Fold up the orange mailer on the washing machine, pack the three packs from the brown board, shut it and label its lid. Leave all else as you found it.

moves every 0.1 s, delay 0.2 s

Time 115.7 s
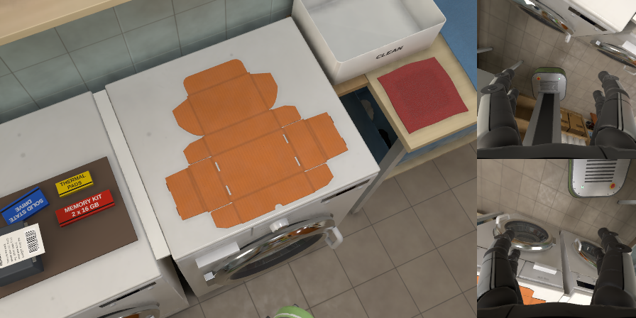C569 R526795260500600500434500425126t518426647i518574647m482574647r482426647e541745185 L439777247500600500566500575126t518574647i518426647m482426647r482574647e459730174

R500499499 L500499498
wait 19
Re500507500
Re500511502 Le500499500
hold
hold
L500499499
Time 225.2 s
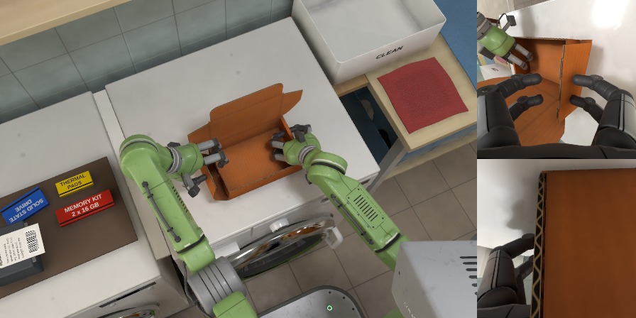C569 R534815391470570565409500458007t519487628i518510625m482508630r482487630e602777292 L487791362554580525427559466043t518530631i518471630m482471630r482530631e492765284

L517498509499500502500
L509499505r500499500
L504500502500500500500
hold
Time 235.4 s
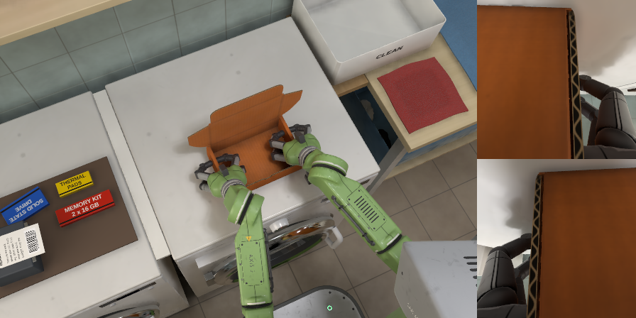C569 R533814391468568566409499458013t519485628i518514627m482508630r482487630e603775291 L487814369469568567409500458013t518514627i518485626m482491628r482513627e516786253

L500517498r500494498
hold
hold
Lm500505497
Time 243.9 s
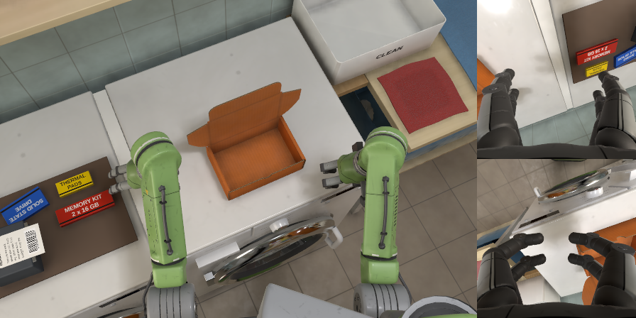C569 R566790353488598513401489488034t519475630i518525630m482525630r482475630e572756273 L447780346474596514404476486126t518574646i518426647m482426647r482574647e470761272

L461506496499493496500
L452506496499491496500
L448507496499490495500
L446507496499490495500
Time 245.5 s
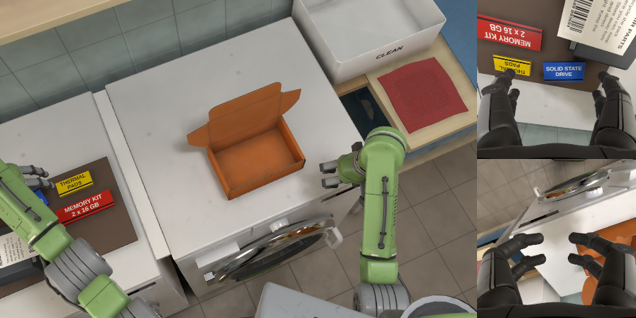C569 R565790353488598513401490488034t519475630i518525630m482525630r482475630e572757273 L369792340499600500419500442126t518573646i518427647m482427647r482573647e427745288

L498499499500499501500
hold
L502498500
L502499500
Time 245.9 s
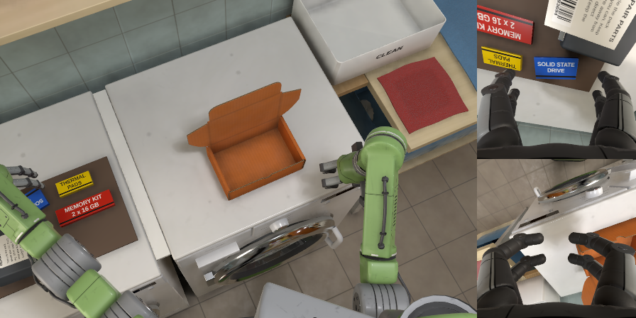C569 R565790353488598513401490488034t519475630i518525630m482525630r482475630e572757273 L365793339500600500420500439126t518573646i518427647m482427647r482573647e422742289

L501505500
L501512500
L501521499500501500500
L501528500
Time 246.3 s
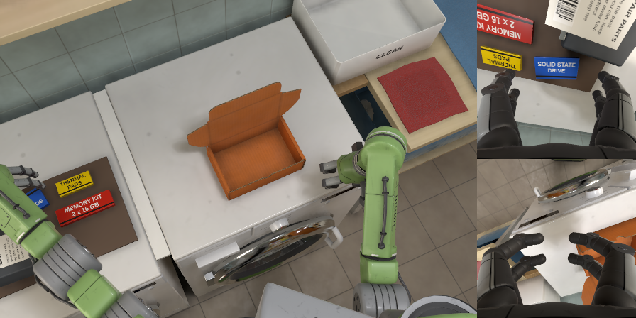C569 R565790353488598513401490488034t519475630i518525630m482525630r482475630e572757273 L365794340500600500420500439126t518573646i518427647m482427647r482573647e422743289

L501531499500501500500
L500528500
L501523499501501501500
L501517499
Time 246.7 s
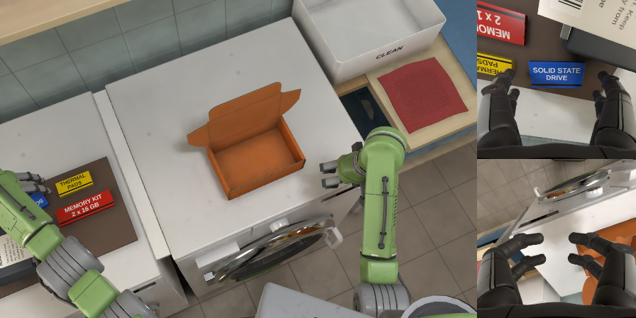C569 R565790353488598513401490488034t519475630i518525630m482525630r482475630e572757273 L365806340501600499420500441126t518573646i518427647m482427647r482573647e422747289

L501512499
L501507499
L501502499500500500500
hold
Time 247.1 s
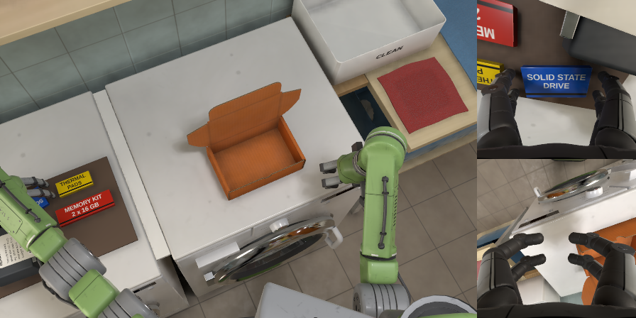C569 R565790353488598513401490488034t519475630i518525630m482525630r482475630e572757273 L364813340500600500419500441126t518573646i518427647m482427647r482573647e423749289

hold
L502499499
Lt500497500i500502500m500503500r500498500
Lt500495500i500504500m500505500r500496500
Lt500495500i500504500r500496500
Lt500496500i500504500m500504500r500496500
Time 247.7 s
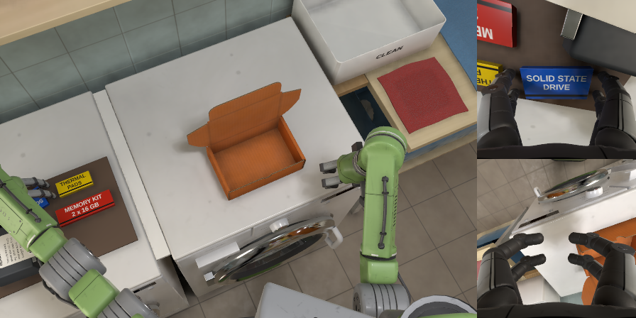C569 R565790353488598513401490488034t519475630i518525630m482525630r482475630e572757273 L365814340500600500419500441126t518572647i518428647m482429647r482572647e423750289

Lt500497500i500504500m500504500r500496500
Lt500497500m500504500
Lt500497500i500503499m500504499r500497499
Li500503499m500504499r500497499
Lt500497500i500504500m500504500r500496500
Lt500497500i500505500m500505500r500495500
Lt500497500i500505500m500501500r500499500
Lt500501500i500501500m500502500r500499500
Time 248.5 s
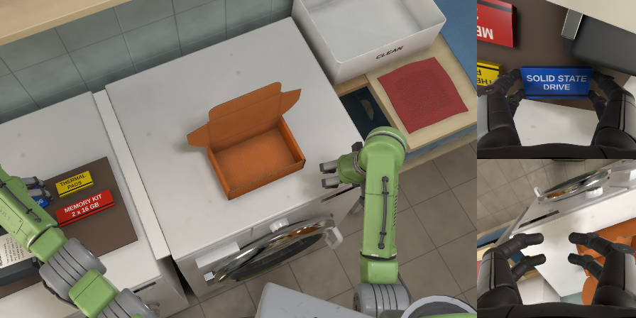C569 R565790353488598513401490488034t519475630i518525630m482525630r482475630e572757273 L365814340500600500419500441108t518562647i518438647m482439646r482563647e423749289

Lt500497501i500506501m500508501r500493501
Lt500493502i500511502m500514502r500486502
Lt500490502i500516502m500517502r500483502
L501497499
L501493499i500514502
L502484499
L505474499m500514501
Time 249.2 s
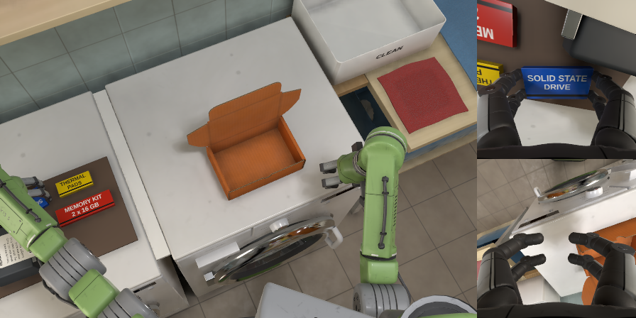C569 R565790353488598513401490488034t519475630i518525630m482525630r482475630e572757273 L365813340500600500419500441104t518561647i518441647m482442647r482562646e423749289

L511463500i500513501
L518458500
L529461500
L539468501499501500500
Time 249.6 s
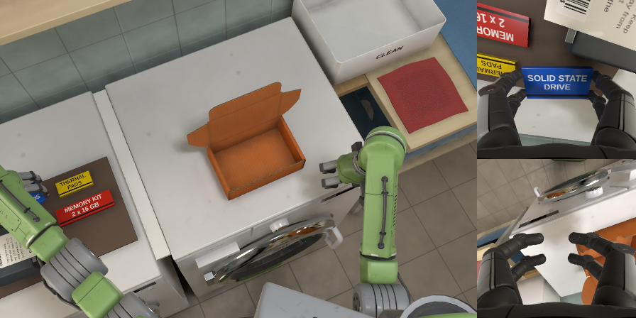C569 R565790353488598513401490488034t519475630i518525630m482525630r482475630e572757273 L367802340500600500419500441104t518561647i518441647m482442647r482562646e424748288

L549480502499502499500
L554490502500503499500
L557497502500503499500
L557499502499504499500
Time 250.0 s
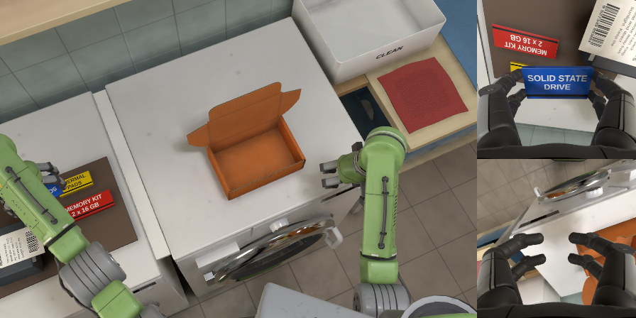C569 R565790353488598513401490488034t519475630i518525630m482525630r482475630e572757273 L384791341499600500418499443104t518561647i518441647m482442647r482562646e433747286

L558500502499504499500
L558501502499504499500
L558501502500503499500
L558500502500503499500
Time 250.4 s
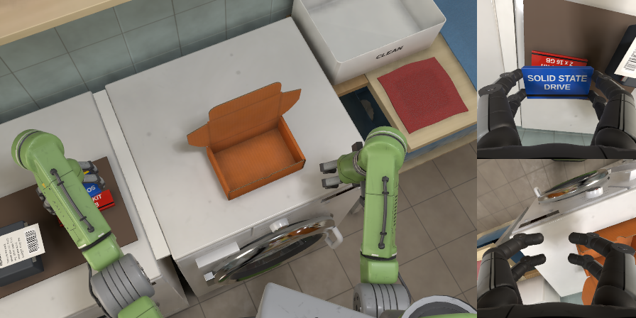C569 R565790353488598513401490488034t519475630i518525630m482525630r482475630e572756273 L407790343499600500415499447104t518561647i518441647m482442647r482562646e447750282

L558500502500504499500
Re500501501 L558500502499504499500e523494490
L558501502499504499500e521497492
L558501502500503499500
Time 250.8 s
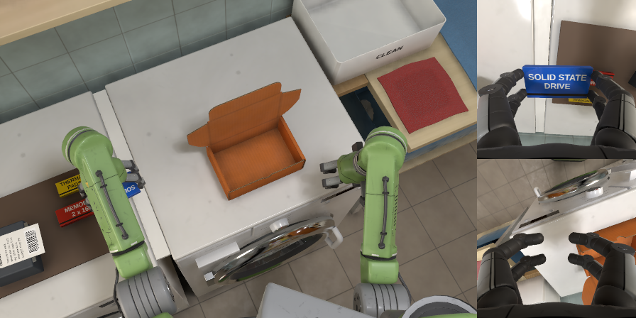C569 R565790353488598513401490488034t519475630i518525630m482525630r482475630e572757273 L431790344499600501413499451104t518561647i518441647m482442647r482562646e459751276

L557501503500503499500
L557499505500503499500
L556500509500503499500
L554500515
